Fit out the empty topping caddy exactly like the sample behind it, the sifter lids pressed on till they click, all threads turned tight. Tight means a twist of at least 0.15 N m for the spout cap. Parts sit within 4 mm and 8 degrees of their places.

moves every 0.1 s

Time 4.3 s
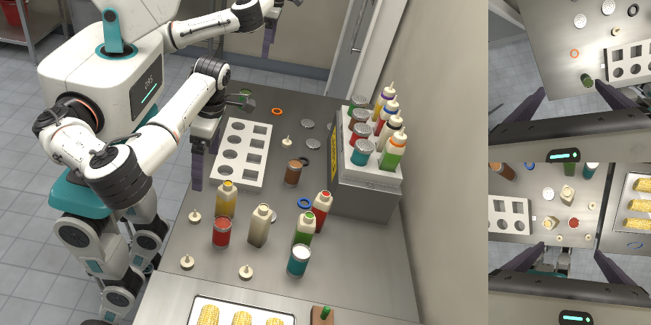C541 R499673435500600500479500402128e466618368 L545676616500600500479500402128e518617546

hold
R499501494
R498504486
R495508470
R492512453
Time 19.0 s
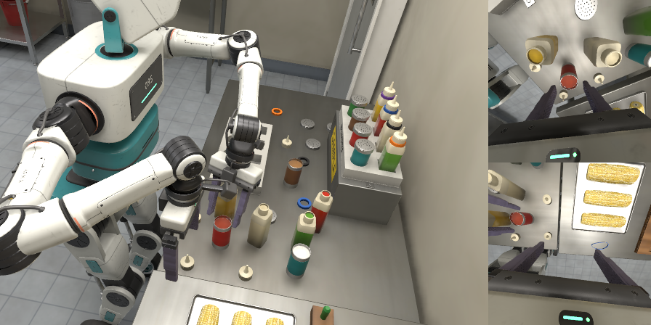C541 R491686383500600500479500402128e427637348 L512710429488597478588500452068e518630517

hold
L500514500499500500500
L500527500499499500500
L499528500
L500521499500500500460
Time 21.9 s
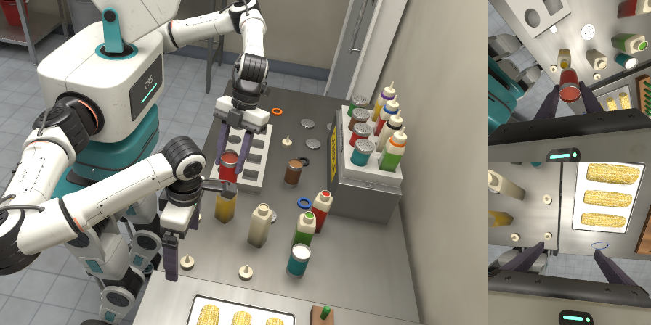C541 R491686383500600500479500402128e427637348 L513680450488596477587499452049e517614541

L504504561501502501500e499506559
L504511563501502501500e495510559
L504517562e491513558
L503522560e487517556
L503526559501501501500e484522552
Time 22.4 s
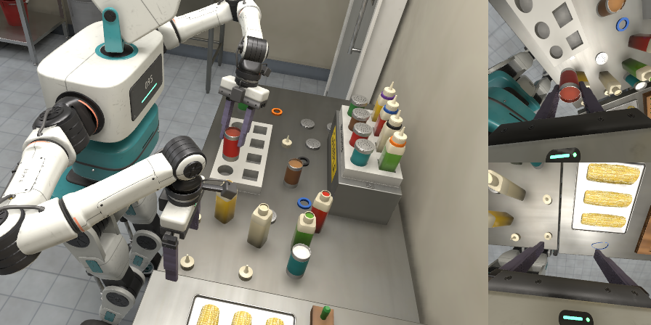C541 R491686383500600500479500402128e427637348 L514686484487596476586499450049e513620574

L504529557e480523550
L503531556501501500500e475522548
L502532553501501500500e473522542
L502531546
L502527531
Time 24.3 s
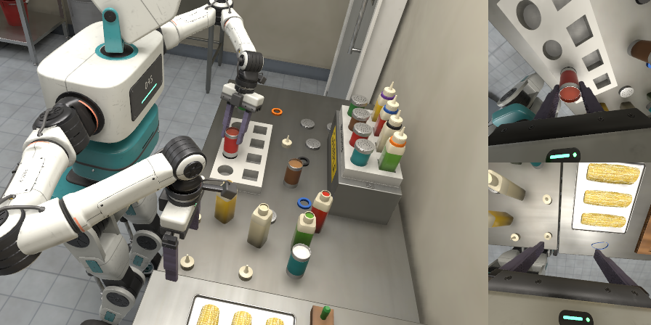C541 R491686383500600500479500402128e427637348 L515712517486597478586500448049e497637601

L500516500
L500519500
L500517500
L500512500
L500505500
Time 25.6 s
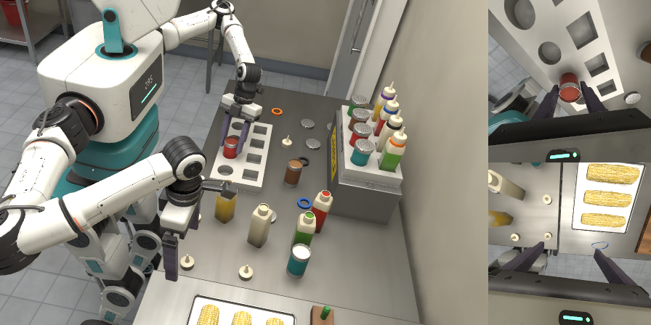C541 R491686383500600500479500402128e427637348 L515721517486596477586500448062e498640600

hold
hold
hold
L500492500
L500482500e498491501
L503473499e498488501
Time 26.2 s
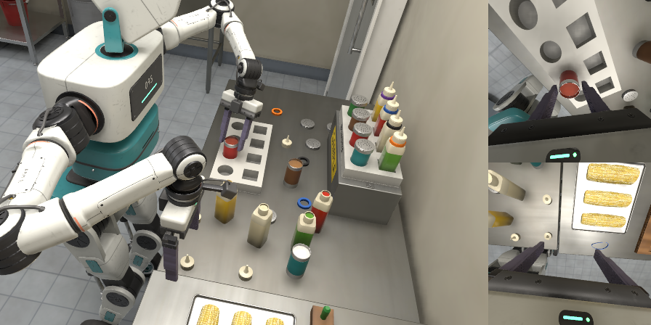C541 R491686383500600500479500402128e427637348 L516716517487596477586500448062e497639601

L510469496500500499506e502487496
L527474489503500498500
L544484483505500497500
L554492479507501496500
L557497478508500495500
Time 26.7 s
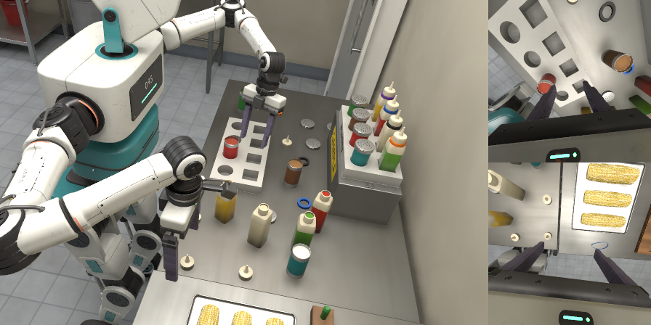C541 R491686383500600500479500402128e427637348 L536706509491599486585500448068e507632589

L558499477508500494500e528490448
L559500477508500494500
L557501479507500494500
L551504481506500495500
L536509487504500496500
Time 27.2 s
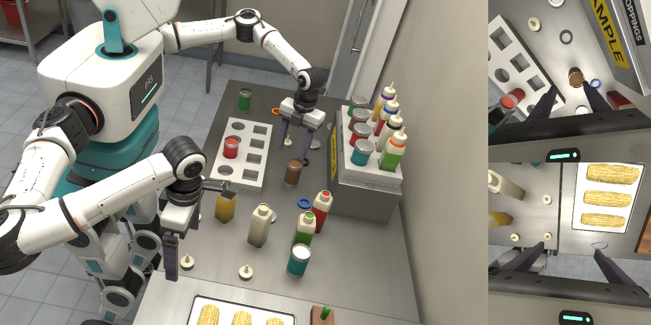C541 R491686383500600500479500402128e427637348 L566707498498600499585501448068e520630560

L519514493
L508512499
L503507500
hold
hold
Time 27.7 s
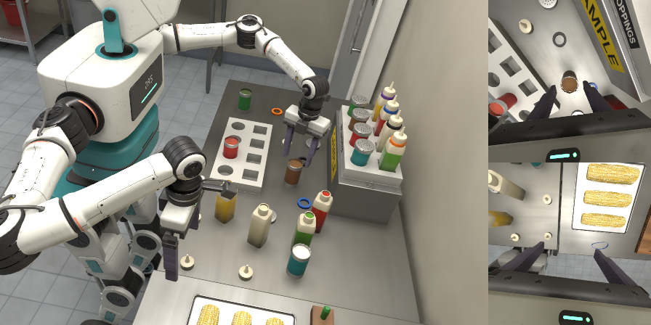C541 R491686383500600500479500402128e427637348 L569711497500600499585500448068e522633555

hold
L500500501
L500502501
L500514500501499500500
L500526500
L500528500
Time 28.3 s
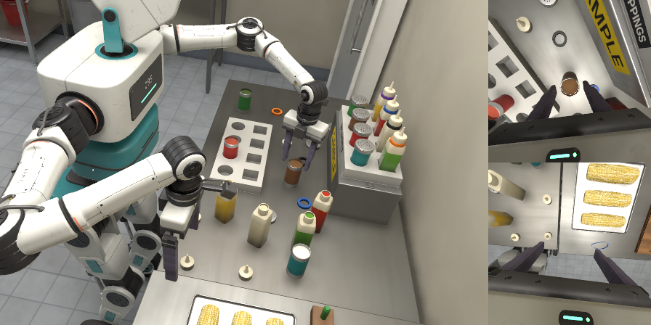C541 R491686383500600500479500402128e427637348 L569715497500600500586500449068e522636555

L500522501500500500460
L499513500500500500460
L500506499500500500460
L500502500
L500500500500500500460
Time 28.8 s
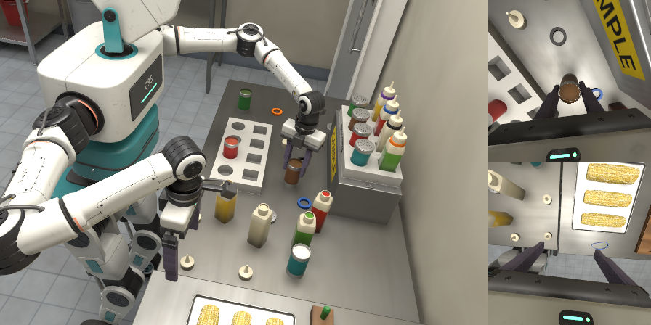C541 R491686383500600500479500402128e427637348 L569723497500600500586500449049e523639554

L500500500500500500490
L500500500500500500490
L500500500500500500490
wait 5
L499492501
L497483503500500499500
L487472512e494480522
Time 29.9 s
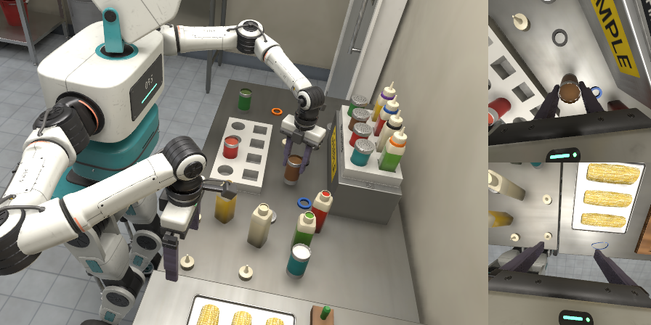C541 R491686383500600500479500402128e427637348 L567719499501600501586500449049e522637556

L474467522e490476534
L463472531e484480546
L457482538e480487550
L454489541e476493551
L452493541500501502500e472498550
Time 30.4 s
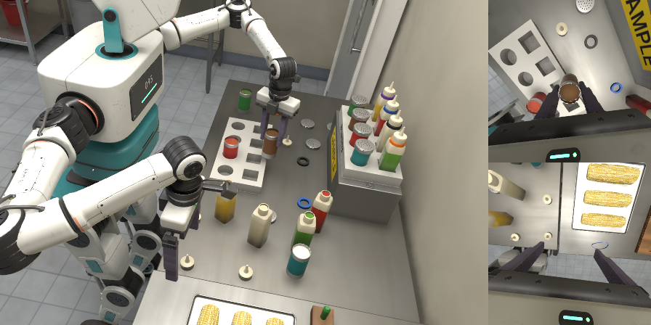C541 R491686383500600500479500402128e427637348 L546707517502600500586498448049e512628580

L452495541e469502547
L452496541e465506546
L454498540e462508543
L459501536
L471506525
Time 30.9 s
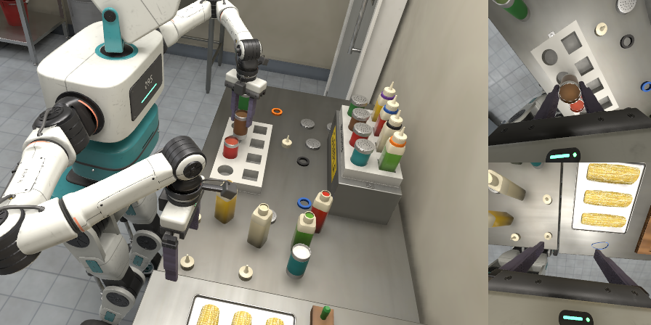C541 R491686384500600500479500402128e427637348 L521707537501600499585499448049e492632604

L485511513
L495510505
L498506501
hold
L500500500
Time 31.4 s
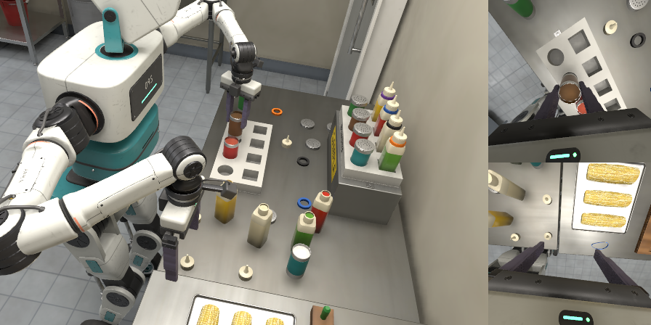C541 R491686383500600500479500402128e427637348 L519710539500600500585500448049e489635607

hold
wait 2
L500503499
L500507499
L500510499
L500512500
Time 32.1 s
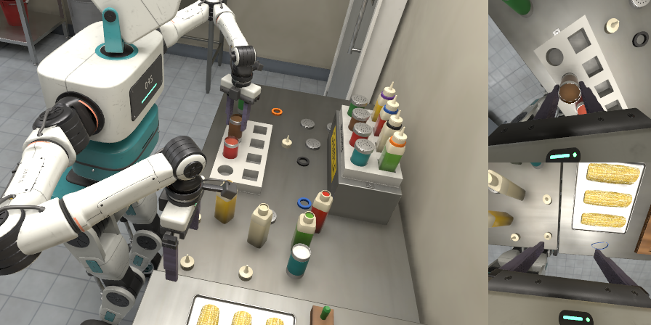C541 R491686383500600500479500402128e427637348 L519714539500600500585500448049e489635607

L500516500
L500519500
L500517500
L500512500
L500506500
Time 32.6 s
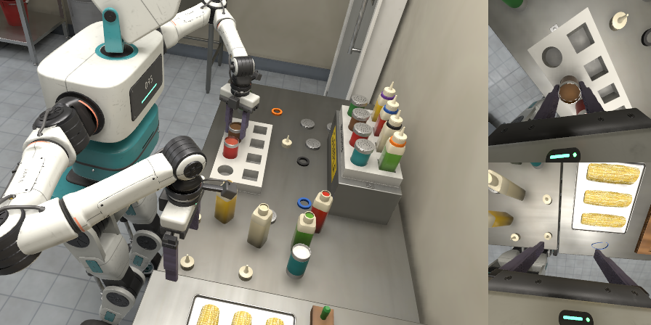C541 R491686383500600500479500402128e427637348 L519722539500600500585500448049e491638606

hold
hold
L500502500500500500513
hold
hold
hold
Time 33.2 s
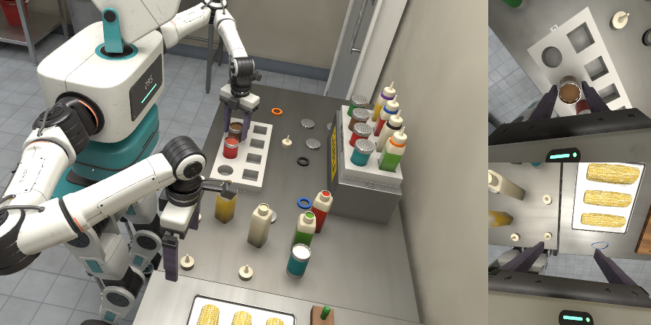C541 R491686383500600500479500402128e427637348 L519722539500600500585500448062e491638606

hold
hold
hold
hold
L500490500
L500480501
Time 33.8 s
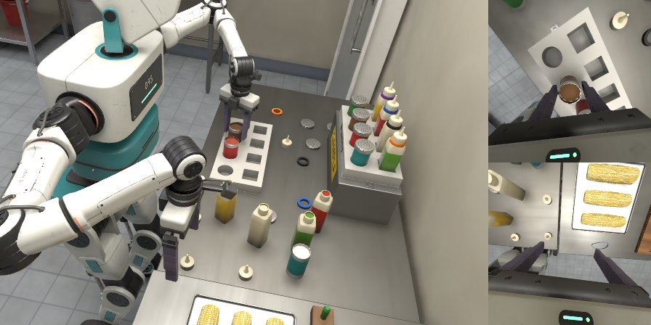C541 R491686383500600500479500402128e427637348 L519721539500600500585500448062e490638606

L501472505
L502468513500500501506
L505474533
L509485551
L510493562
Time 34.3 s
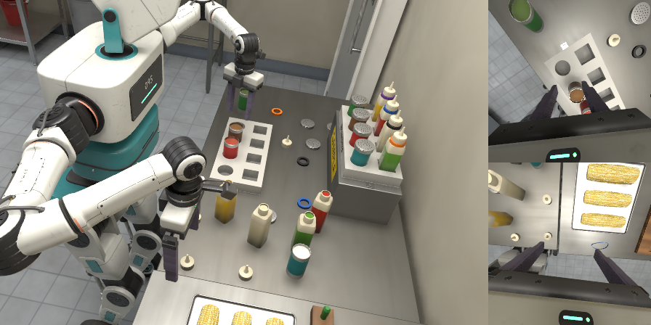C541 R491686383500600500479500402128e427637348 L521707552500600500585500448062e478640614

L510496565
L511498565
L511499565
Re500500499 L511500564e478513505
L509503559e486511502
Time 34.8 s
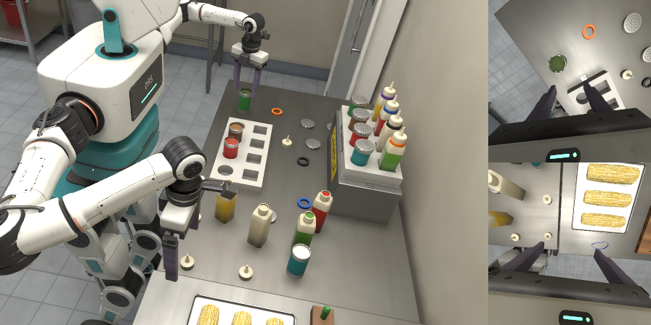C541 R491686383500600500479500402128e427637348 L526706587500600499585500448068e459648619

L507508542
L504513525
L502511511
L501507503
hold
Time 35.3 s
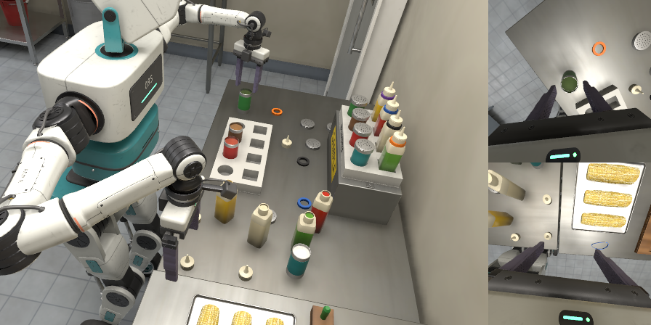C541 R491686383500600500479500402128e427637348 L528710600499600500585500448068e456650620

hold
hold
L500514501
L500528501
L500529501
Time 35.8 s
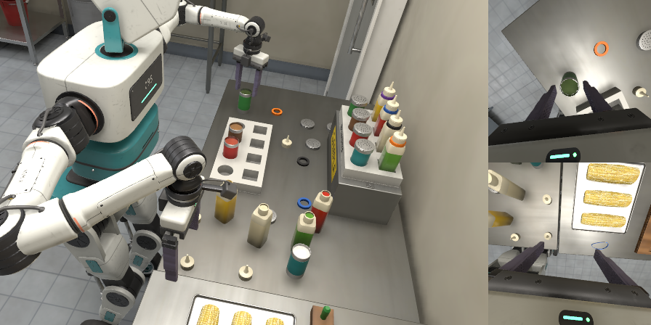C541 R491686383500600500479500402128e427637348 L528717600499600500585501448068e456650620

L500522500500500499460
L500513500500500499460
L500506500500500500460
L500502500500500500460
L500502500500500500490
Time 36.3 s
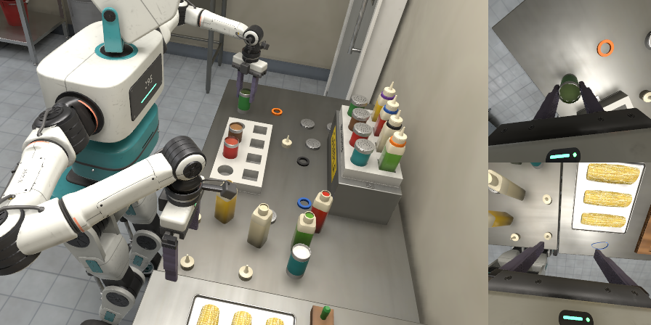C541 R491686383500600500479500402128e427637348 L528723600500600500585500448049e456649620

L500502500500500500490
L500502500500500500490
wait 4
L500493499
L499482495
L497470481
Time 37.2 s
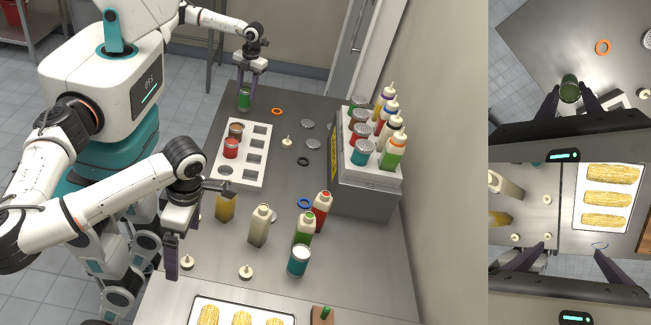C541 R491686384500600500479500402128e427637348 L528718598500600500585500448049e456649620

L495464465
L493470450
L491481440
L490490438
L491496442
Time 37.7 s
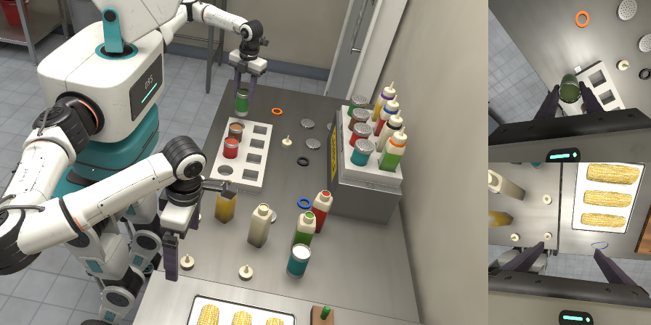C541 R491686383500600500479500402128e427637348 L524706569500600501585500448049e466645618

L493505458
L496511476
L498510490
L500505498
L500502500
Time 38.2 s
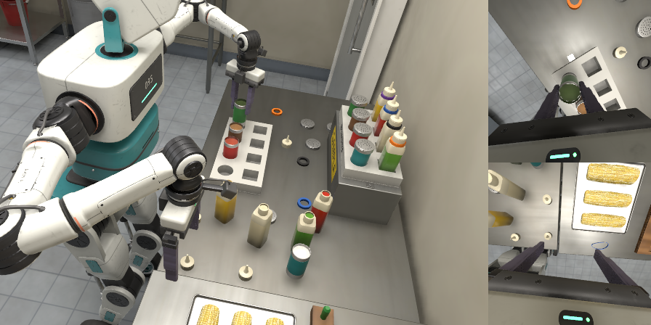C541 R491686383500600500479500402128e427637348 L523710560500600500585500448049e473642616

hold
hold
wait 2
L500503500
L500506500
L500509500
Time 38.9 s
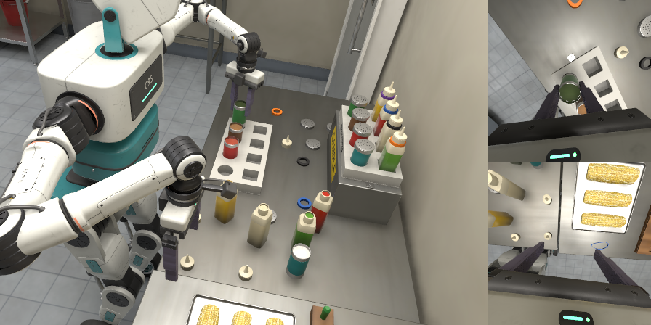C541 R491686383500600500479500402128e427637348 L523712560500600500585500448049e473643616

L500512500499500500500
L500516500
L500519500
L500516500
L500511500
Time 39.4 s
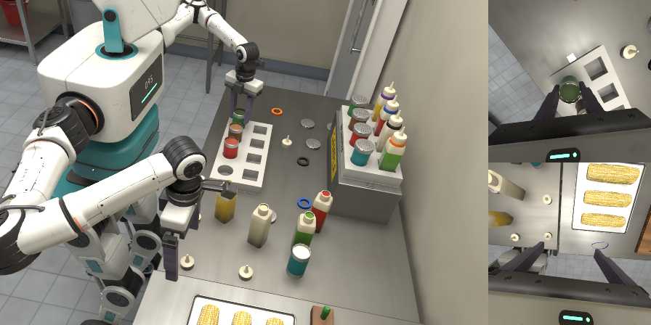C541 R491686383500600500479500402128e427637348 L523721560500600500585500448049e473644616

L500505500
hold
L499501500
hold
L500502500500500500513
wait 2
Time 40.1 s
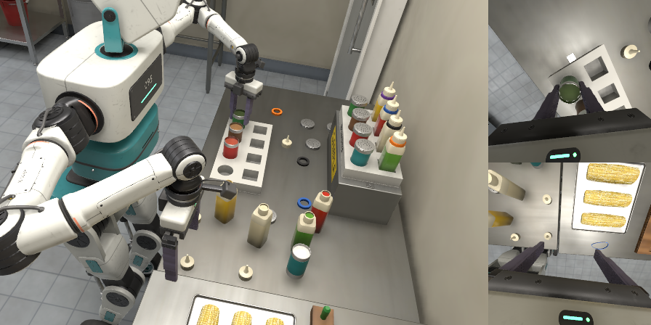C541 R491686383500600500479500402128e427637348 L522722560500600500585500448052e473644616

hold
hold
hold
hold
hold
L500490500
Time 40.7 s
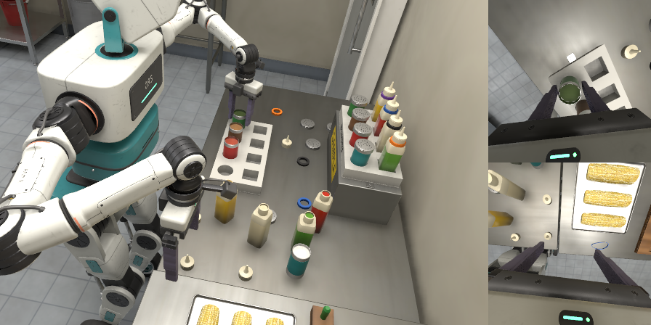C541 R491686383500600500479500402128e427637348 L522722560500600500585500448062e473644616

L500479499
L501471494
L503468485500500501513
L507473466
L512483447e549479472
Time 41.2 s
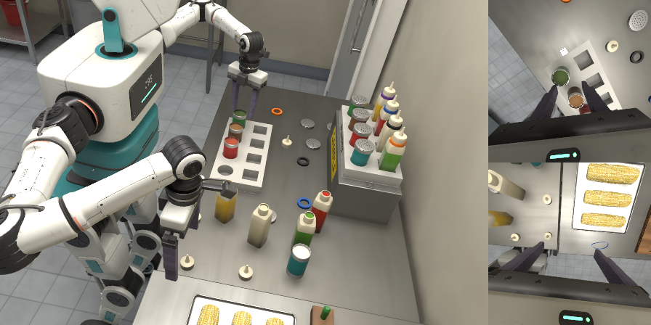C541 R491686384500600500479500402128e427637348 L524708552500600499585500448062e480640613

L514491437e555478462
L515494435e553481454
L514498435e548485449
L514502434
L515506434499500499500
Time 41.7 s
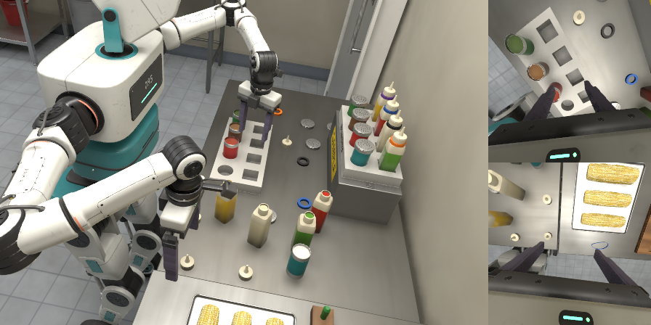C541 R491686383500600500479500402128e427637348 L534706513499600501585501448075e508631587

L515511435
L515515435
L514518436e520508438
L514521438e514510438
L515524439e509515437
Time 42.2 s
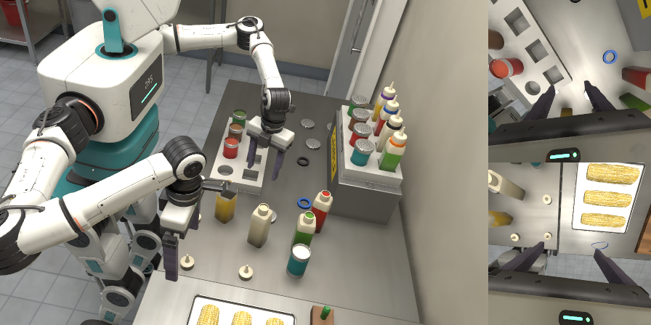C541 R491686383500600500479500402128e427637348 L542715479499600501585501448075e522634553

L515527440
L513528444
L510526461
L507522479
L504516492
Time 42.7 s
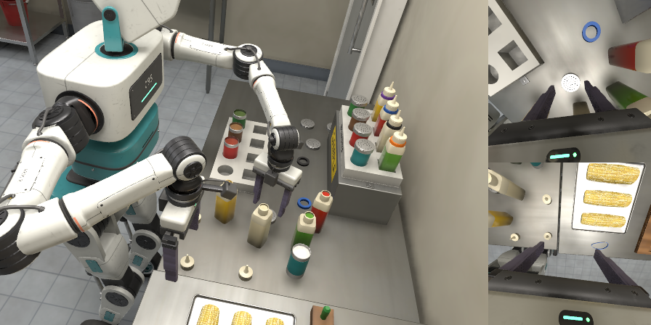C541 R491686383500600500479500402128e427637348 L547728457499600500585501448075e522644526

L502509498
hold
hold
hold
hold
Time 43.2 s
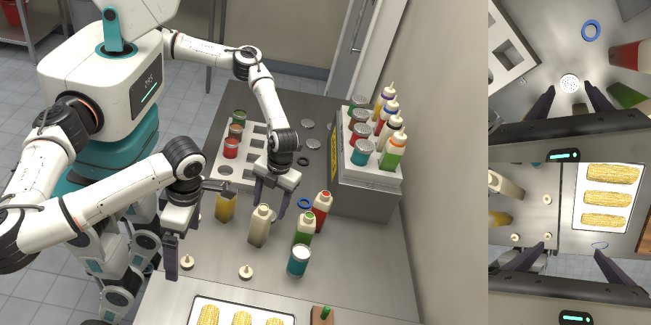C541 R491686383500600500479500402128e427637348 L547729457500600500585500448075e522645526

L501511501
L501521502
L501520501
L501513500500500500460
L500507500500500499460
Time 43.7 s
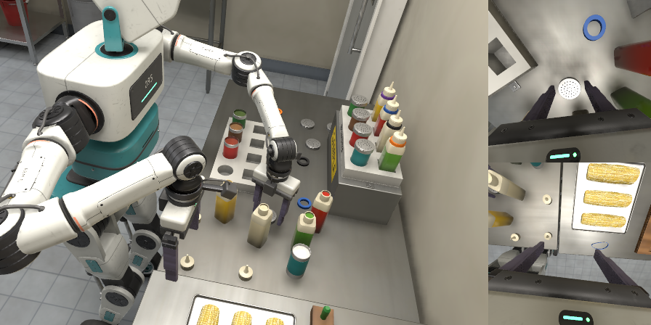C541 R491686383500600500479500402128e427637348 L548737458500600500585500448075e521649525

L500503500500500499460
L500501500
L500500500500500501460
L499500500500500501490
L500500500500500500490
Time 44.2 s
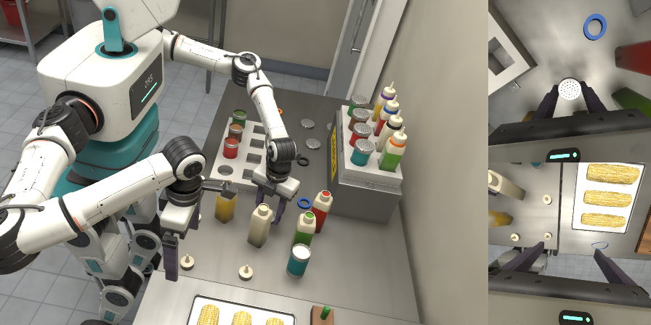C541 R491686383500600500479500402128e427637348 L547737458500600500585500448056e521650525

L500500500500500500490
hold
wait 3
L499491501
L498480505
L492468518
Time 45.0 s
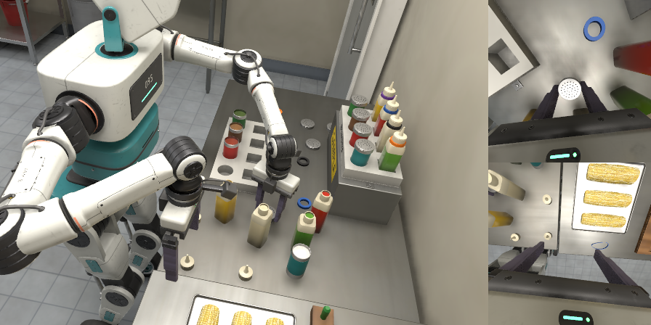C541 R491686383500600500479500402128e427637348 L547733459500600500585500448056e522647527

L484461532
L478464544
L473471552
L471477556501499501500e493477558
L471480558e488480557
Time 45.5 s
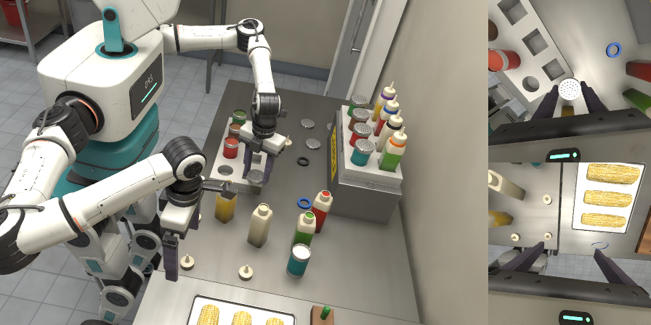C541 R491686383500600500479500402128e427637348 L535716482502600499586498448056e522633556

L470481558e484489557
L471481558e479492557
L472484557e474494554
L473488552
L480498537
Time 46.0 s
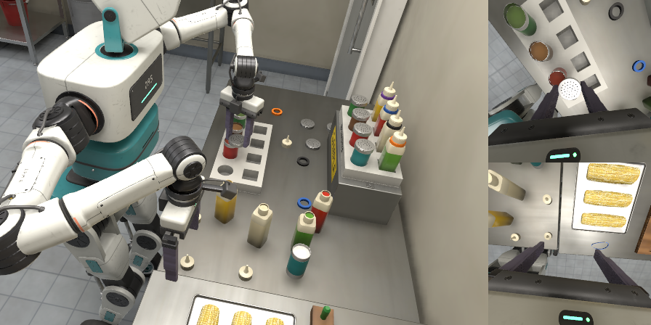C541 R491686383500600500479500402128e427637348 L520707510501600499586498449056e508629587

L489506521
L496508509
L499506503
hold
L500501500
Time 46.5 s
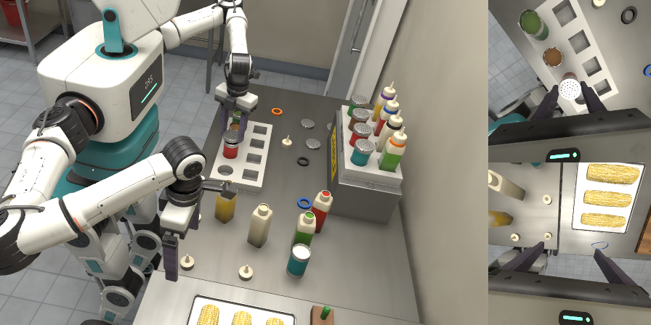C541 R491686383500600500479500402128e427637348 L516709518500600500586500449056e505631592

hold
hold
hold
L500504500
L501507500
L501508500
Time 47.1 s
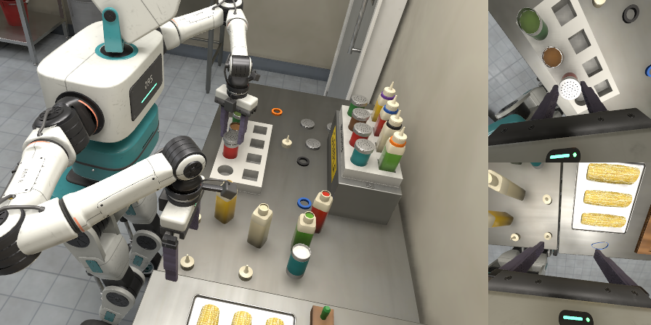C541 R491686383500600500479500402128e427637348 L516711518500600500586500449056e505632591

L501508500499500500500
L500508500
L500508500
L500506500
hold
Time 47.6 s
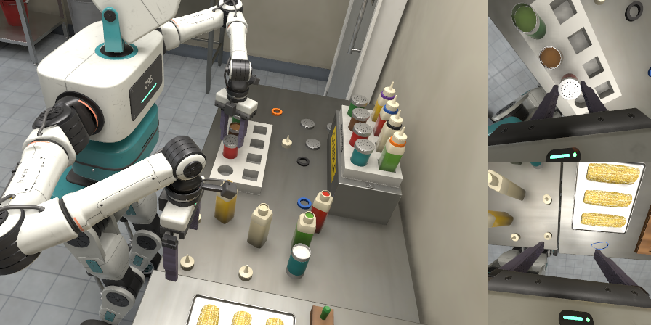C541 R491686383500600500479500402128e427637348 L516715518500600499586499449056e505634592

hold
L500502500501500500513
hold
hold
hold
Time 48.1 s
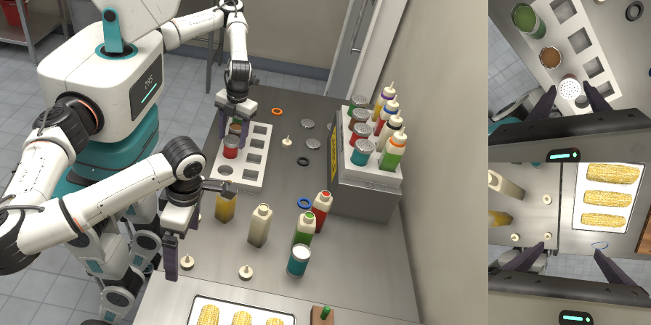C541 R491686383500600500479500402128e427637348 L516715518500600500586500449069e506634591

hold
hold
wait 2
L500488500
L499478500500500500463
L499484500
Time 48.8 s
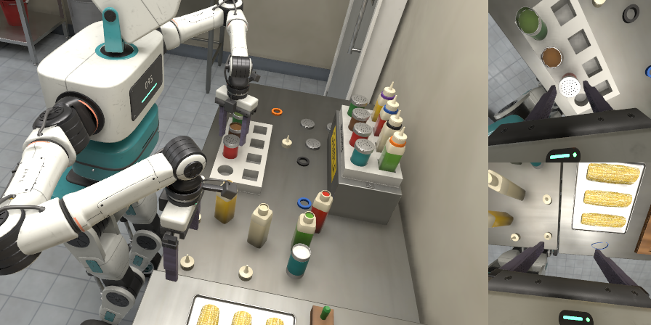C541 R491686383500600500479500402128e427637348 L516710518500600500586500449069e505632592

hold
L501500500
hold
hold
L500501500
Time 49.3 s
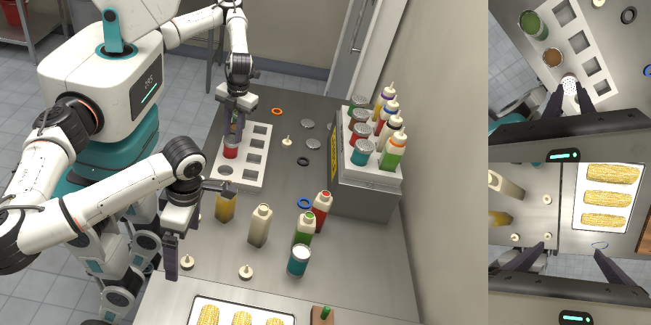C541 R491686383500600500479500402128e427637348 L516709518500600500586500449032e505632592

L500506500
L500511500
L500508500
hold
hold
L500506500
